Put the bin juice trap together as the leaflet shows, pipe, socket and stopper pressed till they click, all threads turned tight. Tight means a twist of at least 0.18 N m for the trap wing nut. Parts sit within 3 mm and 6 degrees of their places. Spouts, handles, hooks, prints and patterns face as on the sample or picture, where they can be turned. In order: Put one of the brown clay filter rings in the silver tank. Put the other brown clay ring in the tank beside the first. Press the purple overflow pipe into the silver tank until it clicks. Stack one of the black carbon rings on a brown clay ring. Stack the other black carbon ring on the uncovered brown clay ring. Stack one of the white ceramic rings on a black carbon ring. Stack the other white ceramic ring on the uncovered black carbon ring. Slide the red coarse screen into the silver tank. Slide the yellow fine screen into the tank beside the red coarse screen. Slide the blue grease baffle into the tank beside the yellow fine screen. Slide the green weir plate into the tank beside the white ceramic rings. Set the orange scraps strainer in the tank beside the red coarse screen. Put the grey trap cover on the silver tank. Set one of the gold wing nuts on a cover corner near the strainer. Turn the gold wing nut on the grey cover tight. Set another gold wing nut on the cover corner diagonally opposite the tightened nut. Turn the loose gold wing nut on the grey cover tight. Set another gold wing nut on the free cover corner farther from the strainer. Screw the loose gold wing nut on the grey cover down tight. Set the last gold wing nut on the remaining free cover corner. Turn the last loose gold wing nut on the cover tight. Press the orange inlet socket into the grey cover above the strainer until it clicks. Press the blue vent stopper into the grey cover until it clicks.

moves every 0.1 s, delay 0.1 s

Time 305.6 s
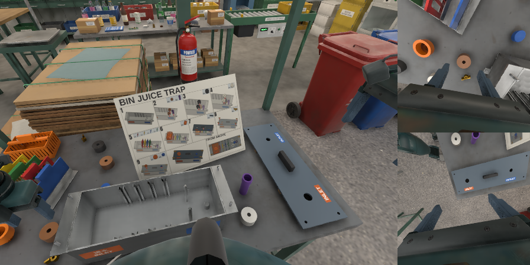C544 R587568314501600500478501598110e631532257 L399622299500600500598500520066e366537236

L500504499500500500500
hold
hold
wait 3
L501510500
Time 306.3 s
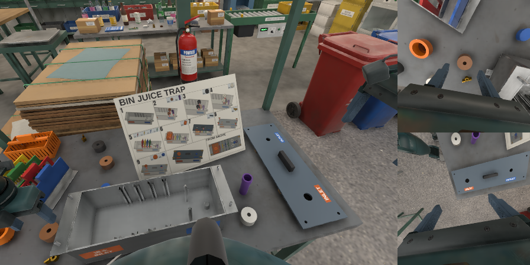C544 R587568314501600500478501598110e631532257 L399624298500600501598500520066e366537237

L502522500
L502529499
L501531499
L501525499
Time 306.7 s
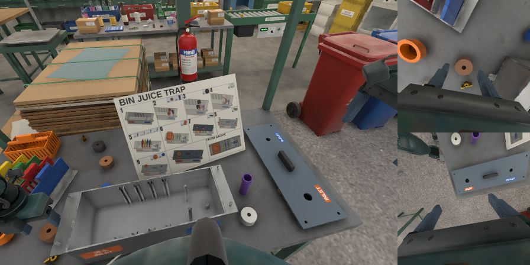C544 R587568314501600500478501598110e631532257 L399634298500600501598500520066e366539240

L500516500
L500507500
hold
L500500500
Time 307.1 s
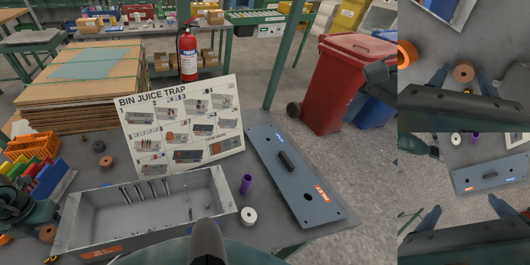C544 R587568314501600500478501598110e631532257 L400640298500600501598500520066e366542244

L500500500501500500467
hold
hold
hold
hold
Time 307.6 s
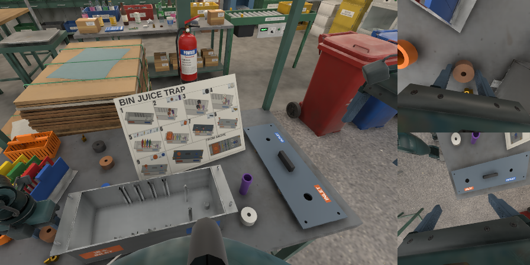C544 R587568314501600500478501598110e631532257 L400640298500600502598499520048e366542244

hold
hold
hold
L500485500
L500469500
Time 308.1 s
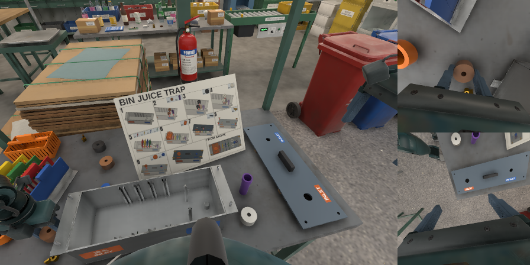C544 R587568314501600500478501598110e631532257 L400640298500600501598499520043e366542244

L500457500
L501450500e499491478
L504447500
L510449501
